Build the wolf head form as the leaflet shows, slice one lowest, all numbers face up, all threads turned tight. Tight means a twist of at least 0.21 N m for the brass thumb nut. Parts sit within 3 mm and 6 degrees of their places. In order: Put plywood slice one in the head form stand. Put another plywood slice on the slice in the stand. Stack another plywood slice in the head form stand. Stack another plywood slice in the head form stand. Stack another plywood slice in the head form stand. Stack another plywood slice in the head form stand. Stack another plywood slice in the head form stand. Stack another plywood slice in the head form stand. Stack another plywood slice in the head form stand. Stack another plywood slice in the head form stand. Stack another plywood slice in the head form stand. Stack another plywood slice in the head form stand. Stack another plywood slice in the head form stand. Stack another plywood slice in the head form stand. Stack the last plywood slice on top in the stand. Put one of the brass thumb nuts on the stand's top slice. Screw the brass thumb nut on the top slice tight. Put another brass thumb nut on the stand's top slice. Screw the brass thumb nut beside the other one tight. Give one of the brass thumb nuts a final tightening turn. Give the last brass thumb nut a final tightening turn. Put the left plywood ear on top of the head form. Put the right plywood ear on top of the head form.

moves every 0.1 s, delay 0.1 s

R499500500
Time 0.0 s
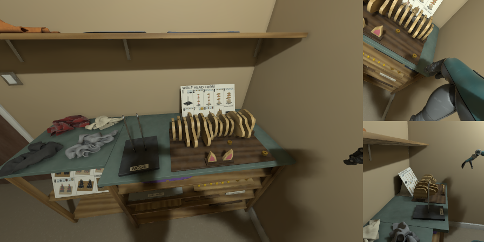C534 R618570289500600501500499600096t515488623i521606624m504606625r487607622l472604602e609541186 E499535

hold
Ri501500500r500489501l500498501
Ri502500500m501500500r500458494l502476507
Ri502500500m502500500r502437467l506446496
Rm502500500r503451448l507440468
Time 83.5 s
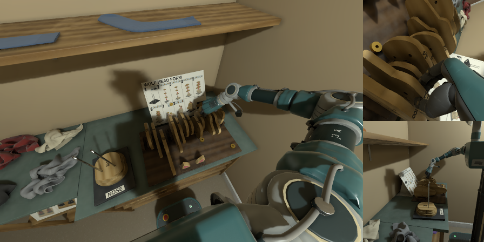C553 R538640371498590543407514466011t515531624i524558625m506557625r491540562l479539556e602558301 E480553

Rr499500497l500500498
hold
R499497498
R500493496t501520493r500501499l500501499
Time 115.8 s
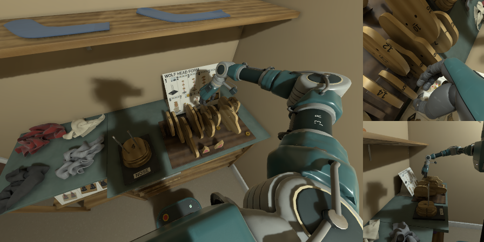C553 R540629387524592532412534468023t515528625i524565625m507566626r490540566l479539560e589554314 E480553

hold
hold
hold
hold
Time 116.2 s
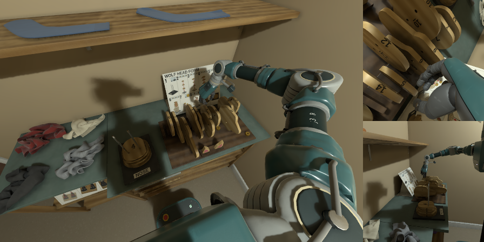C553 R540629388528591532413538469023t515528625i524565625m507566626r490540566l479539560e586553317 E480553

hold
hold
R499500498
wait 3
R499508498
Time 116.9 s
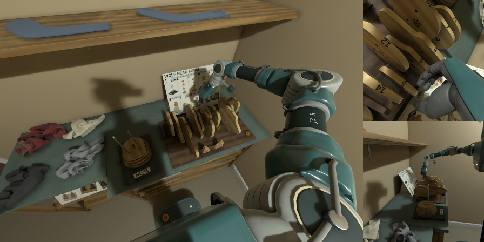C553 R540630388528591532413538469023t515528625i524565625m507566626r490540566l479539560e586553317 E480553

R498517498
R499521498
R499521499
R500521499e494507503
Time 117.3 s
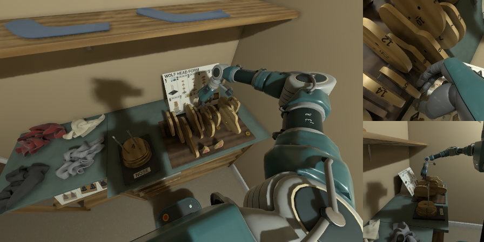C553 R540634388528591532413537469023t515528625i524565625m507566626r490540566l479539560e585556317 E480553

R499521498
R499520499
R499519498t500503500i500498501m500496500
R500511498t500506500i500496501m500494500
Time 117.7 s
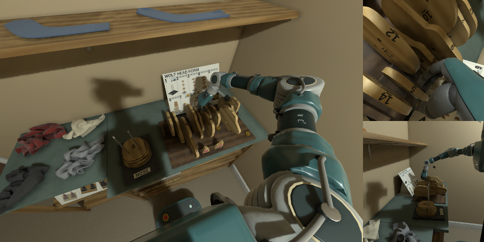C553 R540645388528591532413538469023t515528625i524565625m507566626r490540566l479539560e582560319 E480553

R499504498i500495500m500494500
Rt500501500i500493500m500494500
R499500499t500506498i499496499m499497499
Rt501515495i498494497m499495497r500501498l500500498
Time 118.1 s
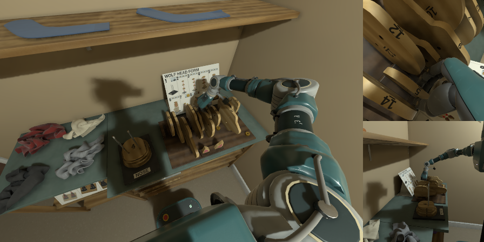C553 R540648388528591532413538469016t515530625i524562626m507560626r490540566l479539560e582561319 E480553

Rt502523492i498492496m499493496r500500497l501500497
R500500498500500500500t502522492i498490496r500500497
Rt502520493m500491496r500500497l501501497
R500498499r500500497
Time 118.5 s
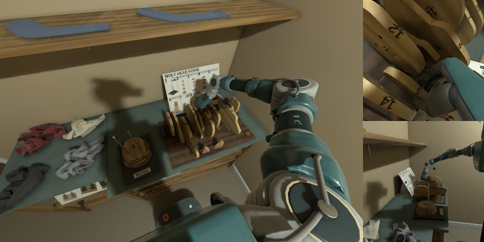C553 R540649388527591532413537469013t515532624i524561625m506560625r490540564l479539557e582561319 E480553

R500489499r500500497l500500498
R500480498500500501500i499490497r500500497l500500498
R501475497500499505500
R503477494500499509500r500501497l500501498
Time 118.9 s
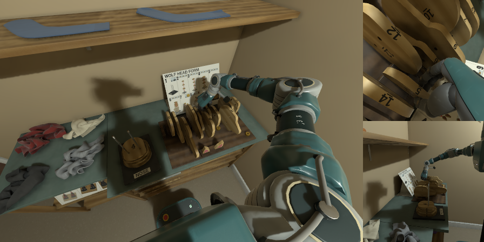C553 R540645388526591532412536468013t515533624i523561625m507560625r490540560l479540554e583560318 E480553

R504477493500499513500e516496489
R505475491500499514500
R505464488500499510500t501518494m499490495r499501499l500501499
R505455483
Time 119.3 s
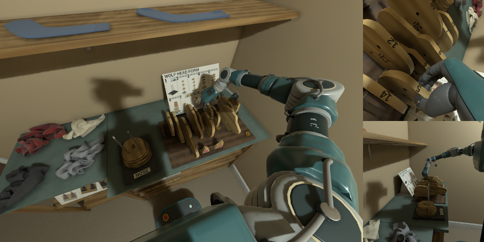C553 R541637386512594532408523467011t516534624i524561625m507560625r490541557l479541552e591558312 E480553

R504449483500500501500
R503450485r500502499
R500458488500500497500
R495467491501500494500
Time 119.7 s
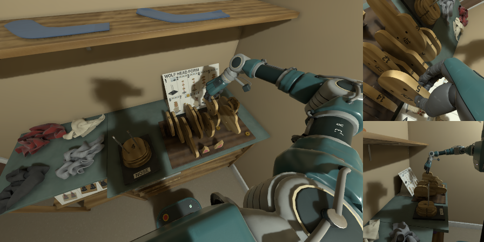C553 R543615380506594532407517467011t515534624i524560625m506560625r490542556l478542551e599553305 E480553

R489478489503500489500e498488501
R485486486505500485500
R483489483506501483500
R484490482507501482500
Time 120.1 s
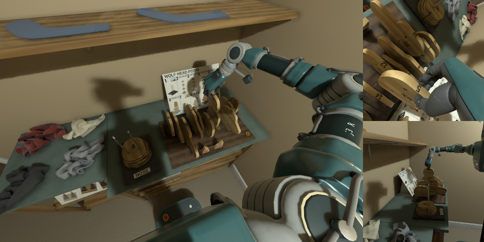C553 R540605376519591536411532468011t515534624i524560625m506560625r490543556l478542551e599548305 E480553

R484490482507501482500
R483490482506501482500
R483490483506500482500
R483491483506500482500e479488517
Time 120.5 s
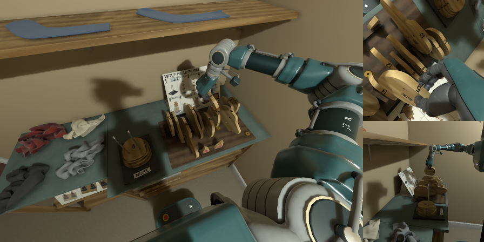C553 R534601369543579544422557473011t515534624i524560625m506560625r490543556l478542551e595545309 E480553

R484491482506501482500e475486518
R484490482506501482500
R483492481506501482500
R482493481506501482500
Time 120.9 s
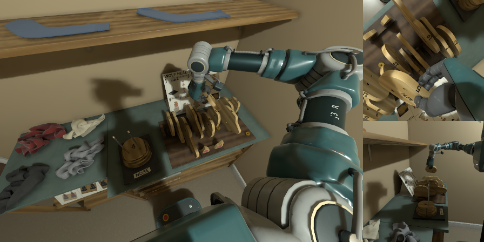C553 R528596362562561550440578480011t515534624i524560625m506560625r490543556l478542551e585539316 E480553

R481496480506500481500
R480498478506500481500
R479500476506501482500e454484516
R479501476506501482500e446477513
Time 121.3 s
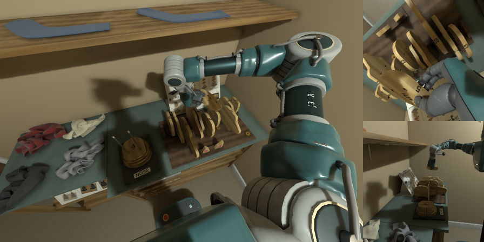C553 R521593354576537554464592487011t515534624i524560625m506560625r490543556l478542551e569535325 E480553

R479501476507501482500e440475509
R478502475506501482500e436480505
R479502476506500483500e436484500
R481502478506500484500e440489496
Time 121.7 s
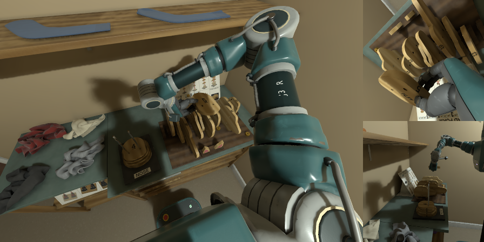C553 R513594345583511555489599497011t515534624i524560625m506560625r490543556l478542551e544526329 E480553

R485501482505501487500e451493494
R489501486503501490500e465499495
R495500492t500518494
R498500496
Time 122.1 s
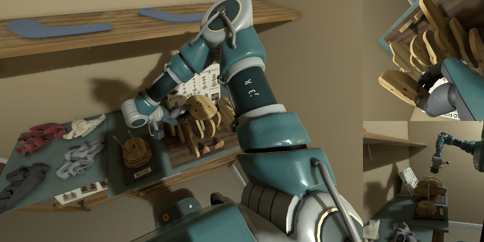C553 R506593337583490555509600504011t515534624i524560625m506560625r490543556l478542551e523523327 E480553

hold
hold
R499500499500500499500 B500501500
B501505500
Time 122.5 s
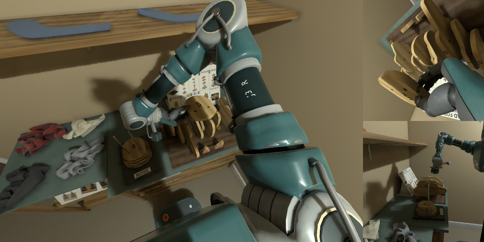C553 R506593337583490555510599504011t515534624i524560625m506560625r490543556l478542551e521523327 E480553

B502514500
R498499498 B503524500
B505535500
B506543500
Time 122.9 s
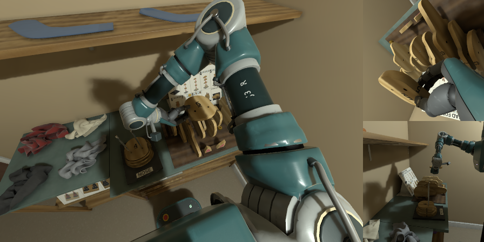C553 R505594337583489555510599504011t515534624i524560625m506560625r490543556l478542551e518523326 E480553

B507550500
B507556500
B508560500
B509563499
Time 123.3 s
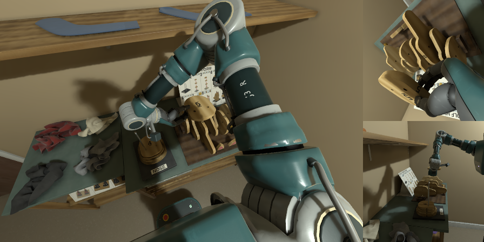C553 R505594337583489555511599504011t515534624i524560625m506560625r490543556l478542551e520523327 E480553

B509564499
B509564500
B508561500
B508557500
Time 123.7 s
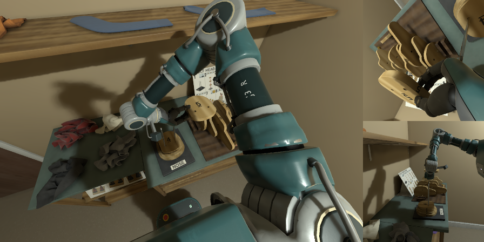C553 R506594337583489555511599504011t515534624i524560625m506560625r490543556l478542551e521523327 E480553

B507552499
B507546500
B505538500
B504529500
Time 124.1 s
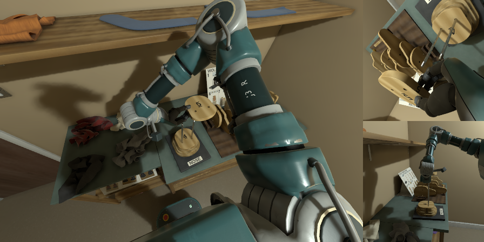C553 R506594337583489555511599504011t515534624i524560625m506560625r490543556l478542551e522523327 E480553

B502519500
B501509500
hold
hold
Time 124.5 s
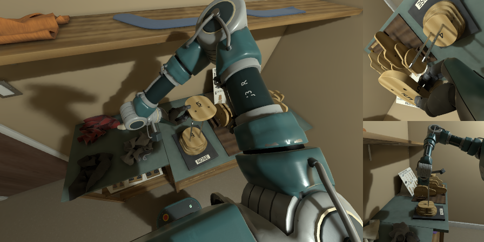C553 R506593337583489555511599504011t515534624i524560625m506560625r490543556l478542551e523523327 E480553

hold
hold
hold
hold
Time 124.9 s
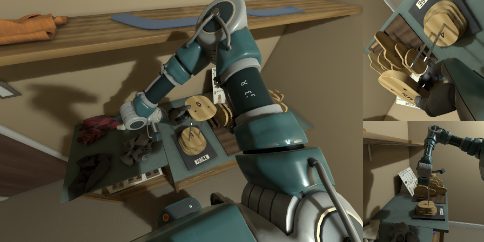C553 R506594337583489555510599504011t515534624i524560625m506560625r490543556l478542551e521523327 E480553

hold
hold
R497510498500499501500
R494520498499498502500
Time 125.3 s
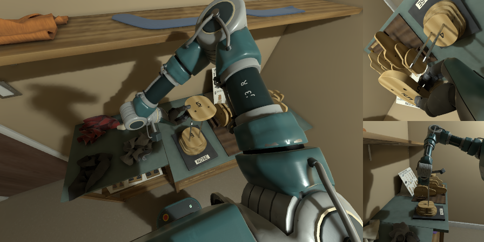C553 R506594337583489555511599504011t515534624i524560625m506560625r490543556l478542551e521523327 E480553

R493523498499497502500
R495520498499497501500
R498517498
R499513498
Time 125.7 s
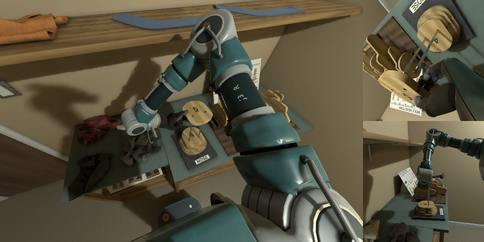C553 R504603337581492558508600503011t515534624i524560625m506560625r490543556l478542551e518529328 E480553

R499507498500500501500
hold
hold
hold
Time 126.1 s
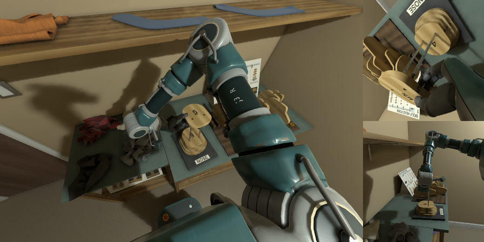C553 R504606336581493558507600502011t515534624i524560625m506560625r490543556l478542551e518532329 E480553

hold
hold
R500499499
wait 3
R499502498
R499505498500500499500
R499506499
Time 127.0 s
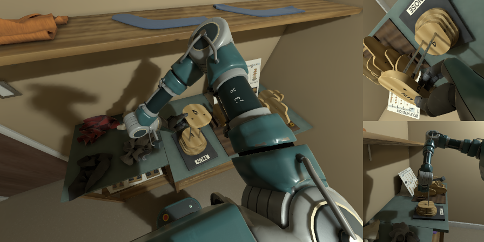C553 R504607337581493558507600502011t515534624i524560625m506560625r490543556l478542551e518532329 E480553

R499506499
R500504498
hold
hold
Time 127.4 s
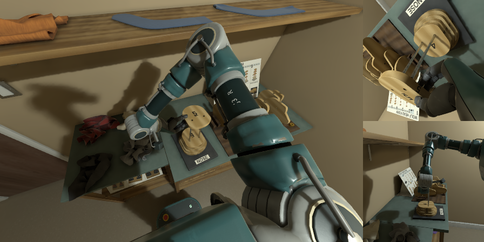C553 R504609337581492558508600502011t515534624i524560625m506560625r490543556l478542551e517534329 E480553

hold
R499499499
R498502499500500501500
R498519499501500508500
R499538498502500515500e513524507
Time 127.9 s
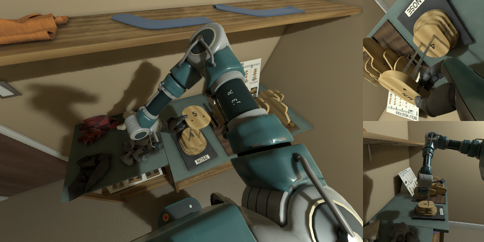C553 R503610337581494558506600502011t515534624i524560625m506560625r490543556l478542551e517534329 E480553

R500548498502500518500e521535509
R499549499501500518500e519531507
R499548499501500516500
R498547498502499514500
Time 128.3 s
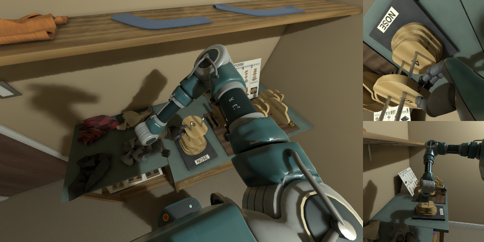C553 R503632337581513558481598505011t513534624i524559625m506561625r490543556l478542551e523546332 E480553

R498540498501499509500t504518494i499494498e514536501
R499530499t503514495i499495498m499491496e509533499
R499518499499500502500t501505499i500498500m500497499e507520499
R497508498498500503500t499500500i499500500m500501500e509509500
